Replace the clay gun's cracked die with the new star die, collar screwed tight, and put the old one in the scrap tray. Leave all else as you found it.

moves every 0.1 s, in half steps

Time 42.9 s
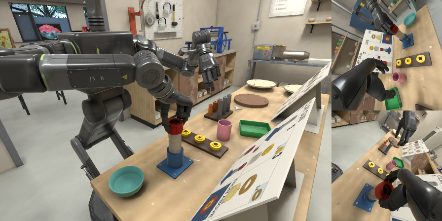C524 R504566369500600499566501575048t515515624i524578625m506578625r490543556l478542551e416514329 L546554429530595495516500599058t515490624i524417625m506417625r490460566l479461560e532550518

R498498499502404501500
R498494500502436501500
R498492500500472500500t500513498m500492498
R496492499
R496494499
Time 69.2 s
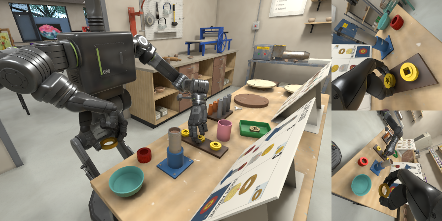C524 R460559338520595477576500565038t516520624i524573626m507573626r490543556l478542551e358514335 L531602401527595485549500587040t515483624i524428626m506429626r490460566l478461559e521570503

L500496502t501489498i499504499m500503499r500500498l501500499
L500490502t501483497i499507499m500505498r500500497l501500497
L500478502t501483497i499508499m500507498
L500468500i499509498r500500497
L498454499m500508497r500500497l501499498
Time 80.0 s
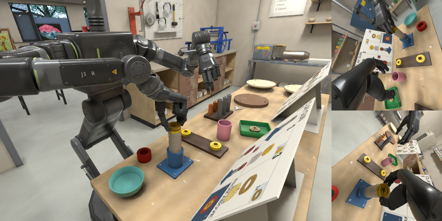C524 R503567369516597483576499565038t515520624i524573626m507572625r490543556l478542551e409514328 L546554430529595495515500599058t515490624i524417625m506417625r490460566l478461560e531550519

R498502500
hold
hold
R498502499
R497500495
R499500496
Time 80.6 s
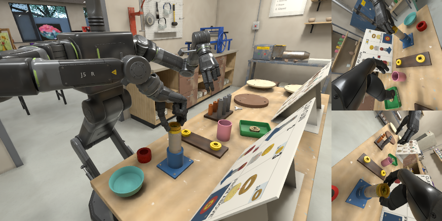C524 R503567369516597483576499565038t516520624i524573626m507572625r490543556l478542551e408514328 L546554430529595495515500599058t515490624i524417625m506417625r490460566l478461560e531550519

R501500498
R502500500
R500500502
R501500504
R498500507
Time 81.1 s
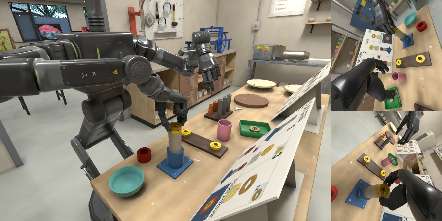C524 R504567369516597483576500565038t515520624i524573626m507572625r490543556l478542551e409514328 L546554430529595495515500599058t515490624i524417625m506417625r490460566l478461560e531550519

R495500505
R493498504
R492496500
R491496498
R493498496t502511499m499495499
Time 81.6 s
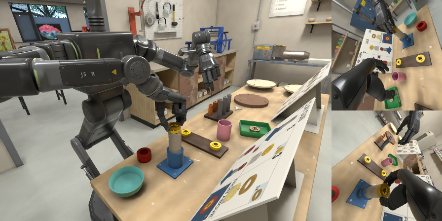C524 R503567370516597483576499565038t515520624i524573626m507573625r490543556l478542551e408514328 L546554430529595495515500599058t515490624i524417625m506417625r490460566l478461560e531550519

R497500495
R499500494
R499498494
R500498498
R499500502
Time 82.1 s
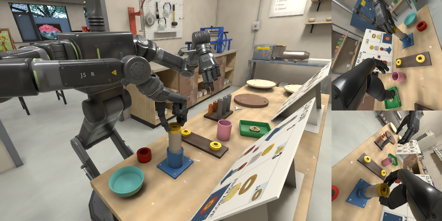C524 R503567369516597483576499565038t516521625i524574626m506573625r490543556l478542551e408514328 L546554430529595495515500599058t515490624i524417625m506417625r490460566l478461560e531550519

R499500502
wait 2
Rt500505499i500496499m500497499
Rt499500500i500499500m500499500
Rt500499500i500501500m500501500
Rt500499500i500502500m500502500
Rt500498500i500503500m500503500
Rt500497500i500503500m500503500
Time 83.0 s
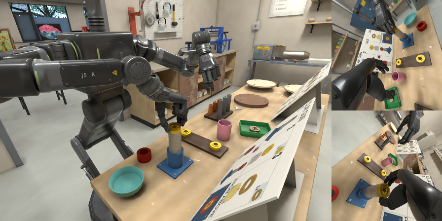C524 R503567369516597483576500565041t516519625i524575626m506575625r490543556l478542551e409514328 L546554430529595495515500599058t515490624i524417625m506417625r490460566l478461560e531550519

Rt500492500i500508500m500508500r500498504l500499503
Rt500488500i500512500m500512500
R498496500t499488500i500511500m500511500r500498507l501498506
Rt499493500r500500504l500499504
Rr500500504l500500503
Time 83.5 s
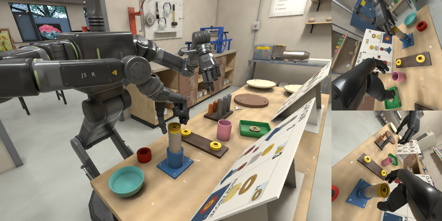C524 R503567369516597483576500565069t515505625i524589626m506588625r490541562l478540556e409514328 L546554430529595495515500599058t515490624i524417625m506417625r490460566l478461560e531550519

Rr500500502l500500502
Rr500500502
R498496500r500500502
R499490502l501500501
R499482502r500499501
R493474504502498500500r500499501
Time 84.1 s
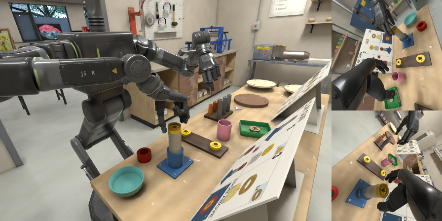C524 R503566369516597483576500565070t515504625i524590626m506589625r490541565l479540559e409514328 L546554430529595495515500599058t515490624i524417625m506417625r490460566l478461560e531550519

R486468503502494501500l500499501
R475466506500490502500
R460472512501482504500e479486497
R447480518501476506500e472490497
R435488521504470509500e464498495
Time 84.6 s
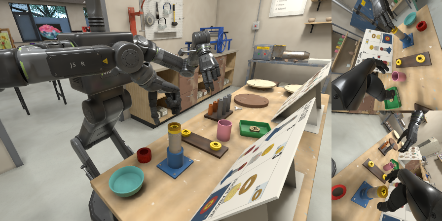C524 R496559372515598486567501574070t515504625i524590626m506589625r490540566l479539560e404511327 L546554430529596495515500599058t515490624i524417625m506417625r490460566l478461560e531550519

R431496521504466509500e466508496
R431506521504464509500e470512497
R439516520504464509500e477512498
R451530517505464511500
R462546514503466512500
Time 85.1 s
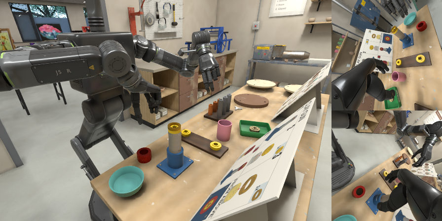C524 R481561377512599492544502590070t515504625i524590626m506589625r490540566l479539560e397514326 L545554430529595495515500599058t515490624i524417625m506417625r490460566l478461560e531550519

R475560508502466510500
R483568504504466509500
R486572503504464509500
R489572505502466510500
R489570505502472508500e531526507
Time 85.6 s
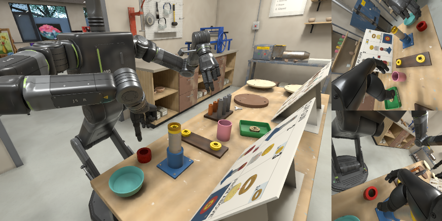C524 R475579379503600498511501599070t515504625i524590626m506589625r490540566l479539560e403523327 L546554429529595495515500599058t515490624i524417625m506417625r490460566l478461560e531550519

R491560504501478506500
R492546502501484504500
R496534501500490502500
R496524501
R498514500500498500500
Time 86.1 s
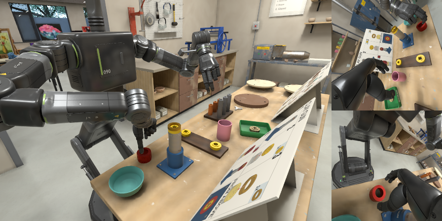C524 R474591379500600500498500600070t515504625i524590626m506589625r490540566l479539560e407528329 L546554430529595495515500599058t515490624i524417625m506417625r490460566l478461560e531550519

R498508500
R498504500
hold
hold
hold
R498504500
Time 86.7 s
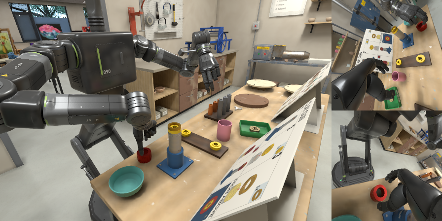C524 R474593379500600500498500600070t515504625i524590626m506589625r490540566l479539560e408529329 L546554430529595495515500599058t515490624i524417625m506417625r490460566l478461560e531550519

R498510500
R499518502
R499522502
R499526502
R498528500
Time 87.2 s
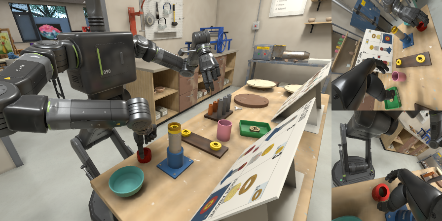C524 R474598379500600500498500600070t515504625i524590626m506589625r490540566l479539560e408531329 L546554430529595495515500599058t515490624i524417625m506417625r490460566l478461560e531550519

R498526500
R498522500t500501500i500499500m500497500
R498516500t500507500i500493500m500492500
R498510500t500510500i500490500m500488500
R498506500t500510500i500490500m500495500
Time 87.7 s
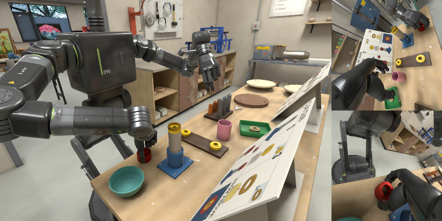C524 R474603379500600500498500600062t515508625i524586626m506584626r490540566l479539560e409534330 L546554430529595495515500599058t515490624i524417625m506417625r490460566l478461560e531550519

R498504500t500503500i500496500m500495500
Rt500498500m500499500
Rt501509499i499496499m500493498r500500499l500501499
Rt501522496i499490498m500489497r500500497l501500497
Rt502530494i499486498m500485496
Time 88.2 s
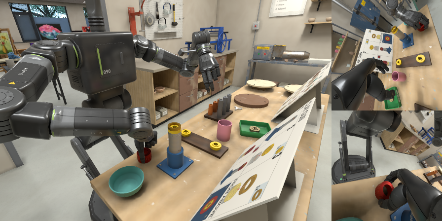C524 R474604379500600500498500600049t515514625i523578625m506578625r490540565l479539559e409534330 L546554430529595495515500599058t515490624i524417625m506417625r490460566l478461560e531550519

Rt501526494i499489498m500487496r500500497l501501497
R500490502500498500500t501524495i499488498m499485497r500500497l501501497
R500478502500494500500t501520496i499489498m499487497r500500497e508484498
R500460500500488500500t501518497i499491499m500488498r500500497l500500498 Le499506496
R500442500500482500500t501516497i499492499m500490498r500500497l500500498
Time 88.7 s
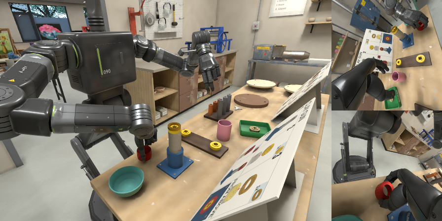C524 R474600379500600500494500600048t515514624i524577625m506577625r490540560l479540554e410532330 L546554430529595495515500599058t515490624i524417625m506417625r490460566l478461560e531550518

R504424499500476500500t500515498i500494499m500491498l500500498
R508408498500470500500t500513498m500492498r500501498l500501498
R508402498500468500500t500513499i500495500r500501498e533454502
R508400498500466500500t500512499l500501499e534452504
R510400498500466500500r499501499l500501499e537456507
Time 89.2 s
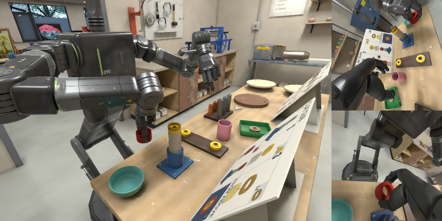C524 R476578379501600500468500595048t515513624i524577625m506577625r490541557l479541552e416522330 L546554430529595495515500599058t515490624i524417625m506417625r490460566l478461560e531551518

R514404497500468502500m500493499e540456511
R523412494499468502500i499496499r500501499
R534424489498466500500t500512499r500502499
R546440486500466500500
R559456481500466500500
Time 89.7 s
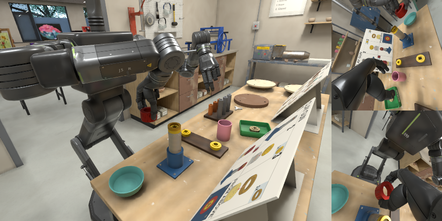C524 R483557376500600500442500581049t515513624i524577625m507577626r490543556l478542551e429513335 L546554430529595495515500599058t515490624i524417625m506417625r490460566l478461560e531551518

R567472479500468500500e575472545
R570486476498472500500t501513498e577462553
R563494478498476500500e567460553
R546498484498482499500e550472543
R528500489498490499500i500495500m500492498e532490529
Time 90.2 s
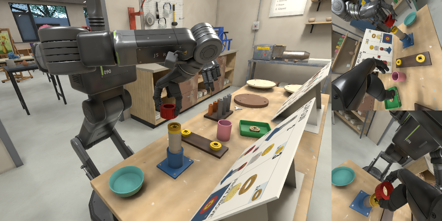C524 R500554371499600501424499565048t515514624i524577625m507577626r490543556l478542551e447505347 L546554430529596495515500599058t515490624i524417625m506417625r490460566l478461560e531551518

R516500492498494499500e521500519
R509502496500496500500e516502515
R505500497
R504500499500498498500t500511499
Ri499496499m499493498
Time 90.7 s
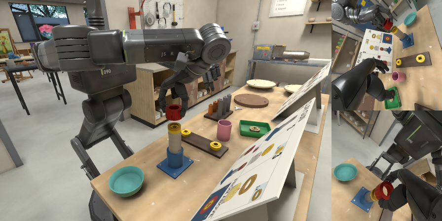C524 R503554370500600500422500563048t515514624i524577626m507577626r490543556l478542551e450505350 L546554430529595495515500599058t515490624i524417625m506417625r490460566l478461560e531551518

Rt500510499
R498498499
Rt500512499
Rt500514498i500495499m500492498
hold
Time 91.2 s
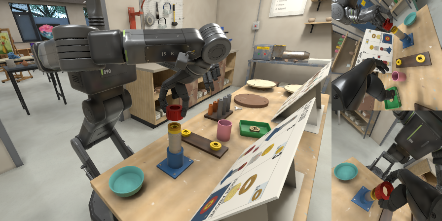C524 R504554370500600500422500563048t515513624i524577625m506577625r490543556l478542551e450505350 L546554430529595495515500599058t515490624i524417625m506417625r490460566l478461560e531551518

Rt500515498
Rt500514499
R496500499
R496508499502500500500
R493518498
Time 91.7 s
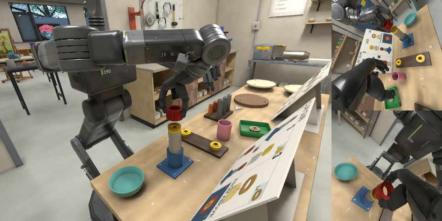C524 R503555370500600500422500563048t515513625i524576625m506577625r490543556l478542551e450506350 L546554430529595495515500599058t515490624i524417625m506417625r490460566l478461560e531551518

R493524498504500499500
R493526498
R495522497
R498514499
R498508499
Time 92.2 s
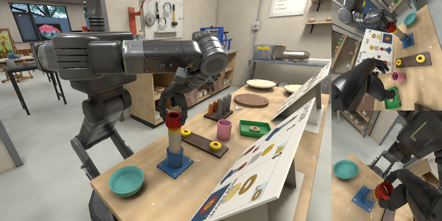C524 R503561369500600502422499563048t515513625i524576625m506577625r490543556l478542551e449509349 L546554430529595495515500599058t515490624i524417625m506417625r490460566l478461560e531551518

R496508501
R496510501
R498512500
R500510500
R500506502
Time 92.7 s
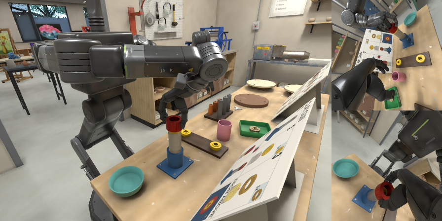C524 R503564369500600502422499563048t515513625i524576625m506577625r490543556l478542551e450511349 L546554430529595495515500599058t515490624i524417625m506417625r490460566l478461560e531551518

R499504502
R496506501
R496506499
R496506499
hold
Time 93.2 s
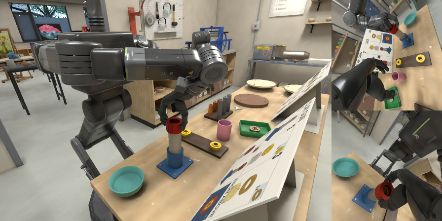C524 R503566370500600502422499562048t515513625i524576625m506577625r490543556l478542551e450512349 L546554430529595495515500599058t515490624i524417625m506417625r490460566l478461560e531551518

R498500499
Re500492502
R496498501
hold
hold
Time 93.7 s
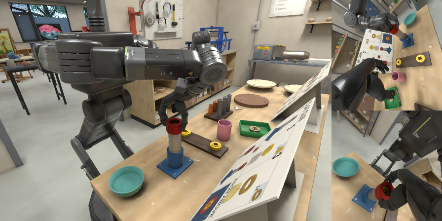C524 R503567370501600502422499563048t515513625i524576625m506577625r490543556l478542551e450511349 L546554430529595495515500599058t515490624i524417625m506417625r490460566l478461560e531551518

R498498500498500500500
R500498500496506501500
R500498500496546501500
R500498500498588500500e448506455
R498498499500612500500
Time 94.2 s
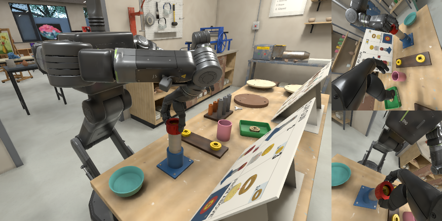C524 R503567370500600499452501588048t515514625i524577625m506577625r490543556l478542551e445512345 L546554430529595495515500599058t515490624i524417625m506417625r490460566l478461560e531551518

R498498499502618500500e408496437
R498498499501620498500
R498498499500618498500t501512498i499495500e397480450
R498500499500616498500
R498498499501612498500e419450475
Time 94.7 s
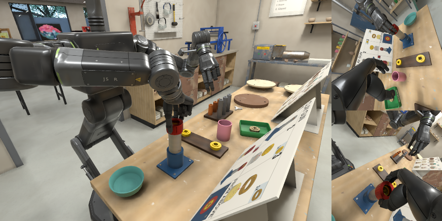C524 R504567370499600499552501586048t515514624i524577625m506578625r490543556l478542551e422509332 L546554430529595495515500599058t515490624i524417625m506417625r490460566l478461560e531551518

R498498499501598498500
R497498497500580498500
R498500499500570498500e482432509
R498498499500566500500
R496498499498562500500e504442517
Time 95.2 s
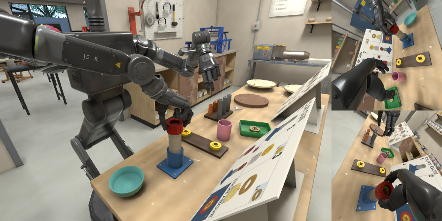C524 R504567370500600501594500534048t516514624i524577625m506578625r490543556l478542551e414493332 L546554430529595495515500599058t515490624i524417625m506417625r490460566l478461560e531551518

R496500499498560500500e504480507
R496500499500558500500e504508499
R496498499500564500500
R496498499500578500500
R496498499498588500500
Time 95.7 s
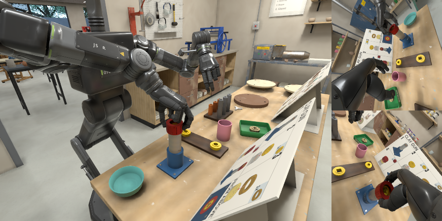C524 R504567370500600501597500475048t516514624i524577625m506578625r490543556l478542551e417491333 L546554430529596495515500599058t515490624i524417625m506417625r490460566l478461560e531551518

R496498499498600500500
R496498499500610500500e584492539
R496498499500616500500t498512499i499494499m500491498
R496498501500616500500e595496559
R496498501499618502500
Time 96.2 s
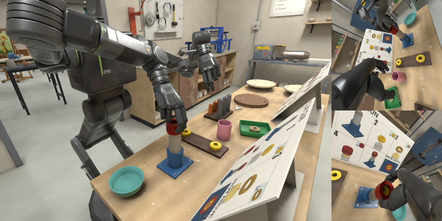C524 R504567369501600501543500410048t515514624i524577625m506578625r490543556l478542551e437490343 L546554430529595495515500599058t515490624i524417625m506417625r490460566l478461560e531551518

R496498501499616502500t499510499i499495500m500493499
R496498501500580500500t500504500i500498500m500497500
R496498501500534500500t501500500i500501500m500501500
R494498500500504500500t501499500i500501500
R496498501500492500500t501498500i500502500m500501500e498494500
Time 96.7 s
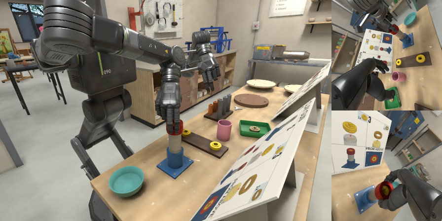C524 R503567369500600500488500401052t516513625i524579626m507579626r490543556l478542551e447494350 L546554430529595495515500599058t515490624i524417625m506417625r490460566l478461560e531551518

R498500499500458500500t500497500i500502500m500502500e478482487
R498500499500416500500t500495500i500505500m500505500
R498496499500392500500i500506500m500506500r500499502l500499501
R496498499500384500500t500498500r500498506l501498505e414492443 L496498499
R498498499502384500500i499502500m500502500r500499505l500498504
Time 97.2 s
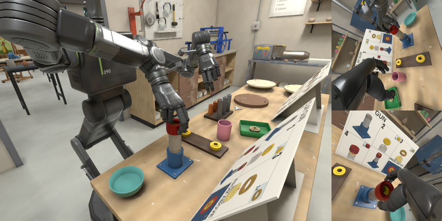C524 R504567369499600500554500416062t516508625i524585626m507585626r490542558l478541553e435490342 L546554430529595495515500599058t515490624i524417625m506417625r490460566l478461560e531551518

R498498500502386500500r500499503l501498504e405504450
R498496500500394498500r500498503l501498503
R498496500500400498500r500498503e432498474
R496498501502412500500r500499503l500500502e451488487
R498496499502424500500
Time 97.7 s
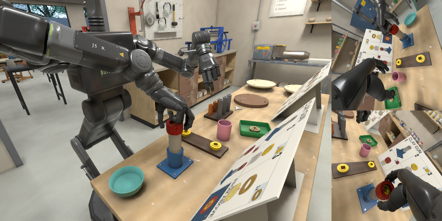C524 R503568370499600499600501498063t516508625i523586626m507586626r490539564l479538558e416490334 L546554430529595495515500599058t515490624i524417625m506417625r490460566l478461560e531551518

R500496498502432500500
R500496498501436498500r500501501l500501501e482528486
R500498500501436498500r500501501e486564479
R498498499500432500500e492594477 Le498502500
R498498499500428500500e504602484
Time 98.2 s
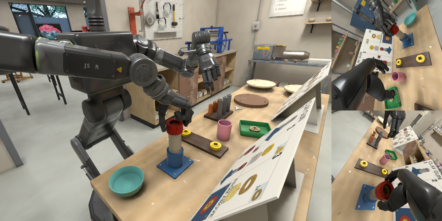C524 R504567369499600500585501553063t516508625i523586626m507586626r490540566l479539559e413501330 L546554430529595495515500599058t515490624i524417625m506417625r490460566l478461560e531551518

R498498500500420500500e522596497
R498498500500406500500
R499498502500394500500
R499500502502388500500
R499498502500384500500e600512545
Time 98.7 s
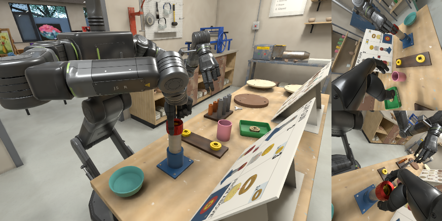C524 R503567369500600501513499599063t516508625i523586626m507586626r490540566l479539559e426517333 L546554430529595495515500599058t515490624i524417625m506417625r490460566l478461560e531551518

R500498500500382500500e605492556
R500498500498382500500t499503500i500497500m500496500
R498496500498384499500t499504500i500491500m500495500e593482565
R496498501498396500500t500504500i500496500m500495500
R498496499496434501500t500504500i500496500m500494500e545482540
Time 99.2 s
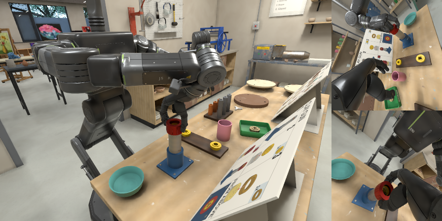C524 R503567370500600502426498567054t515511625i523580626m507581626r490540566l479539559e448515347 L546554430529595495515500599058t515490624i524417625m506417625r490460566l478461560e531551518

R498498499496470501500t500501500m500499500
Rt500509499i500495499m500496498r500500499l500500499e506484507
R497500497498514499500t501519497i500490498m499492497r500500497l500500497
R498498499498558499500t502530494i499485497m499487496l501500497e468492471
R498498499498596500500t503526495i499486498m500489498r500500497
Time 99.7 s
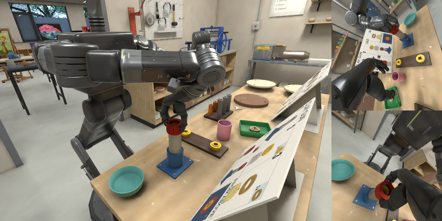C524 R504567370500600500440500580047t514515624i524578625m506577624r490540563l479539557e448513347 L546554430529596495515500599058t515490624i524417625m506417625r490460566l478461560e531551518

R496498499500612500500i498485498m500488498r500500497l501501498
R496498499500618498500t503523496i499486498m500489498l501501498
R496498499500620498500t503520496i499488498m500491498r500500497l500500498
R497498497501618498500t504517498i499490499m500492499r500500497l500500498e401490451
R497498497501614498500t504514498i499492499m500494499l500500498
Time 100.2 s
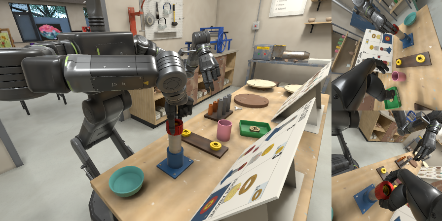C524 R504567370499600500537500593048t514515624i524578625m506577625r490540559l479540553e425513333 L546554430529596495515500599058t515490624i524417625m506417625r490460566l478461560e531551518

R496498499500606498500t504512499m500495499r500501498l500501498e426462475
R496498499500594498500t503510499i499492499
R496498499500580498500t503509499i499493499m500495499r500501498l500501499
R496500499500574500500r499501499l500501499
R494500501500572500500t503510499i499492499
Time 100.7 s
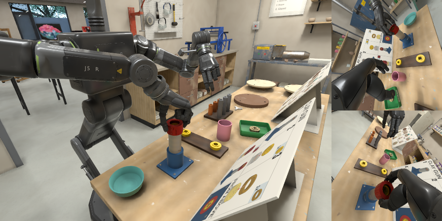C524 R504568369499600500591500541049t515514624i524578625m506577625r490541557l478541551e412503329 L546554430529596495515500599058t515490624i524417625m506417625r490460566l478461560e531551518

R494500501500570500500t502511499i499491499m500494499r499501499e497474503
R494498501498568500500t502513499r500502499
R494500501498572500500
R496500501498584499500t503512499i498490499
R497498503500592498500t503511499
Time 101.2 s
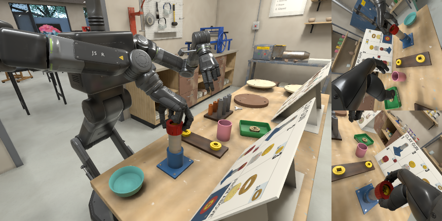C524 R504568369500600500599501483048t515515625i524578626m507578625r490543556l478542551e415499331 L546554430529596495515500599058t515490624i524417625m506417625r490460566l478461560e531551518

R497498503500600500500e573496527
R499500502498610500500
R499498502498616500500e599494547
R499498502498620500500
R499498502498620500500e595508559
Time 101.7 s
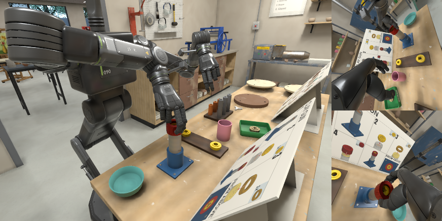C524 R503568369500600501543501410048t516514625i523578626m506577625r490543556l478542551e436499340 L546554430529595495515500599058t515490624i524417625m506417625r490460566l478461560e531551518

R499498502499616502500t501512498i499492499m500495499e585486567
R499498502498578500500e557472554
R499498502498536500500
hold
hold
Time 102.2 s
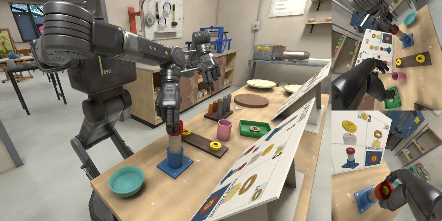C524 R503568369500600500487500401048t515514624i523578626m506577625r490543556l478542551e447496349 L546554430529595495515500599058t515490624i524417625m506417625r490460566l478461560e531551518

R498498500500500500500
Rt501507499i500495499m500496499
Rt500501500i500499500m500499500
R498498500500498500500t500499500i500501500m500501500
R498498500500496500500t500499500i500501500m500502500
R498498500500478500500t500498500i500502500m500502500
R498498499500438500500t500497500i500502500m500502500
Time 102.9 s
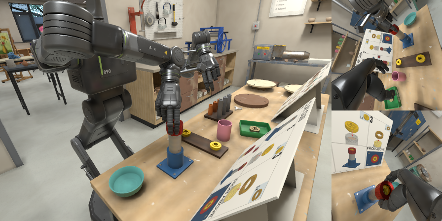C524 R504568370500600500489500401052t515513624i523580626m506580625r490543556l478542551e447496349 L546554430529595495515500599058t515490624i524417625m506417625r490460566l478461560e531551518

R498498499500402500500t500495500i500506500m500506500r500498502l500499501e437480456
R496498499500386500500i500505500m500506500r500499504l500499503
R496496499502384500500t500498500i500503500m500504500r500498507l500499503
R496498499502384500500l501499505e402504446
R498496499501388498500r500500504
